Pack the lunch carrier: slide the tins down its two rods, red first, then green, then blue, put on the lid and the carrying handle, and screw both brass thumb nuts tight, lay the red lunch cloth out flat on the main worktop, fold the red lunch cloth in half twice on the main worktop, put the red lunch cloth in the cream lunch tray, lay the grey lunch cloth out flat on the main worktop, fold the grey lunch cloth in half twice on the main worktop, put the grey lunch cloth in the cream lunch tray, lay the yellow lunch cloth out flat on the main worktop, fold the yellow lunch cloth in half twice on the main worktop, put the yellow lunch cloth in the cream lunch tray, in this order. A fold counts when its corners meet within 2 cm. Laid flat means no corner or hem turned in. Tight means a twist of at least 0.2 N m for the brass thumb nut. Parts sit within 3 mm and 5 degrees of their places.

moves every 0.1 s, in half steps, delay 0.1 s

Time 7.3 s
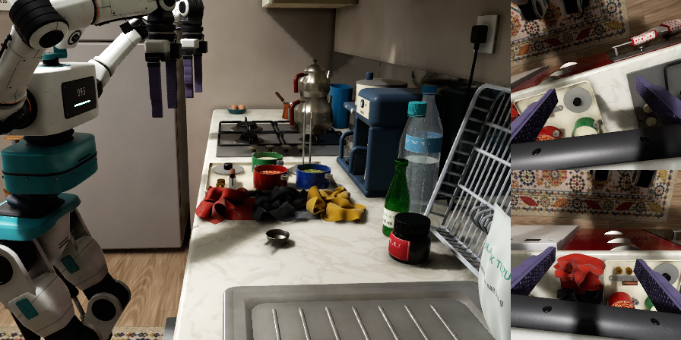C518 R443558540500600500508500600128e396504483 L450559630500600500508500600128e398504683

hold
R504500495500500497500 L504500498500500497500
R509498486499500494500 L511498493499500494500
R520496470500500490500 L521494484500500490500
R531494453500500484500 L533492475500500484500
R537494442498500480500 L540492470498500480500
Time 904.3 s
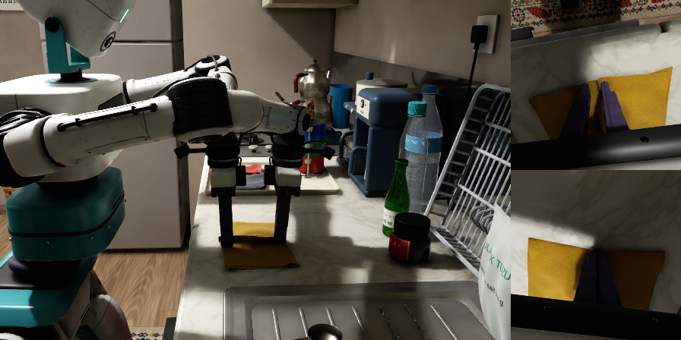C518 R513618478493600500504500400003e481535414 L486617475503600501496499600019e475535548

hold
L501502498
L501506498
L502510501
L502510501
L502512501
L502510501
L502510501502500501493
L502508501
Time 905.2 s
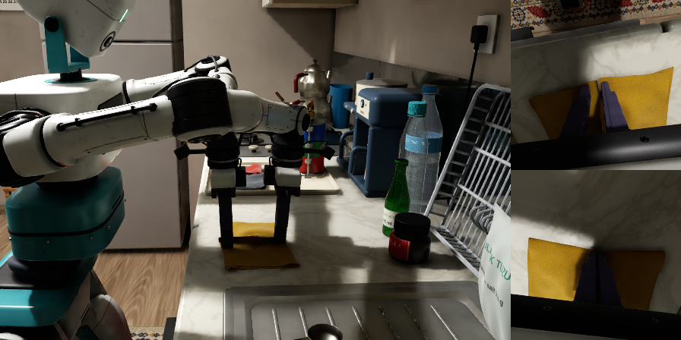C518 R513618478493600500504500400003e481535414 L486618475503600501496500600019e475536548

hold
L502508501500500500504
hold
hold
hold
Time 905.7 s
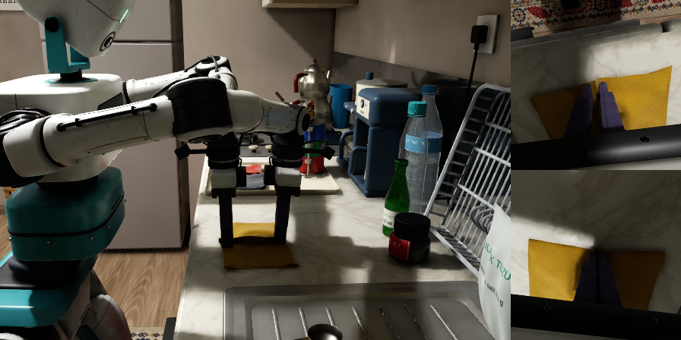C518 R513618478493600500504500400003e481535414 L486618475503600501496500600013e475536548

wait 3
L502508501501500498496
hold
L502508501502500501496
hold
hold
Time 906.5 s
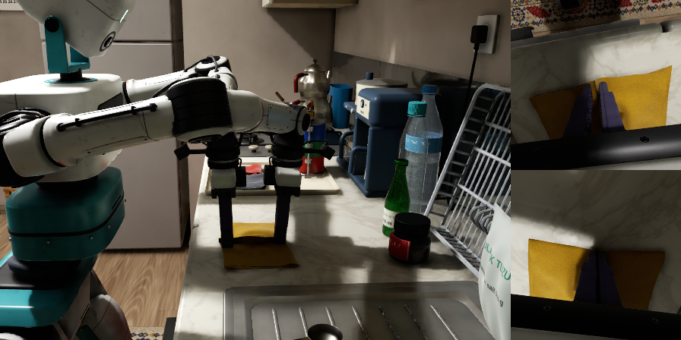C518 R513618478493600500504500400003e481535414 L486618475503600501496499600009e475536547

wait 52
L500506500
hold
hold
L500506500500500500500
hold
hold
L502506501500500500504
hold
hold
L500506500
hold
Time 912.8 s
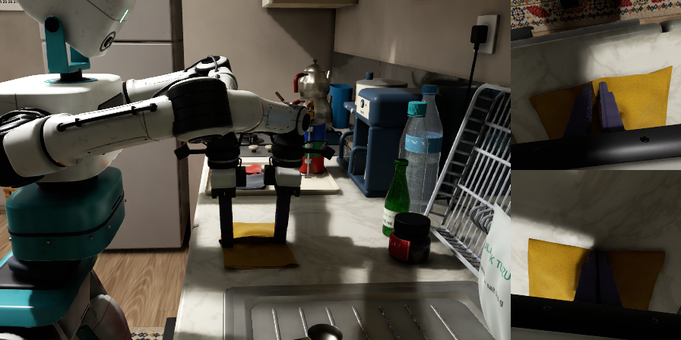C518 R513618478493600500504500400002e481535414 L486618475504600501496499600012e475536547

hold
hold
L500508500
L500510500500500500506
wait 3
L500510503502500501505
hold
